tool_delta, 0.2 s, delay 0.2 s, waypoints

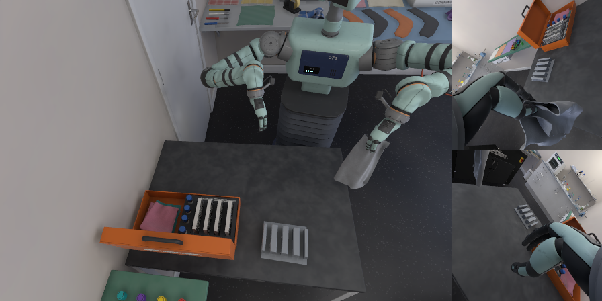R 80 788 704, 0 100 0, 15 0 -99, 36, tips 13 15 104, 18 64 105, 3 64 105. L 416 717 509, 0 100 0, 69 0 72, 0, tips 12 -30 105, 17 -40 105, 3 -37 105. Base. Camera 1010, -6 80 59, 100 8 0

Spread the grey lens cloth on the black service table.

R499500500500500500499t500500500i500500500m500500500 L482517523497500542500t503478491i499514493m502506496
